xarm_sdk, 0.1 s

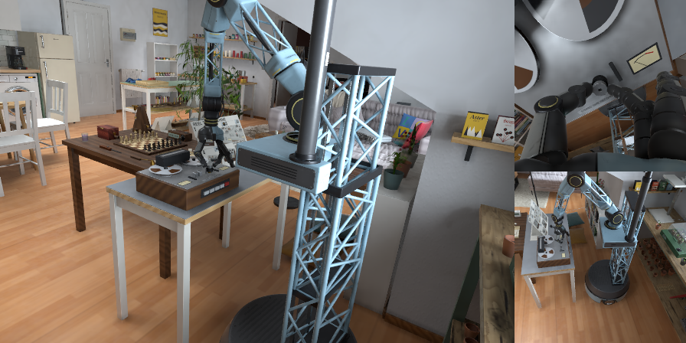R 560 -32 147, 0 0 -100, -50 -87 0, 24, tips 0 -25 175, 30 103 173, 0 22 178, -30 99 175. Base. Camera -507 1002 630, 57 -75 -33, -78 -63 8
arm.set_servo_cartesian([560.3, -31.5, 147.4, 179.8, 0.0, -29.8])
arm.set_gripper_position(133)
arm.move_thumb(0.0, -24.9, 175.3)
arm.move_index(30.3, 103.1, 173.2)
arm.move_middle(0.0, 22.2, 177.6)
arm.move_ring(-30.3, 99.3, 175.0)
base.move(0.0, 0.0, 0.0)

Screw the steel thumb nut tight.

arm.set_servo_cartesian([560.2, -31.6, 150.2, 179.9, 0.0, -29.5])
arm.set_gripper_position(141)
arm.move_thumb(0.0, -26.9, 174.8)
arm.move_index(30.3, 105.0, 172.8)
arm.move_middle(0.0, 24.6, 177.0)
arm.move_ring(-30.3, 102.8, 173.0)
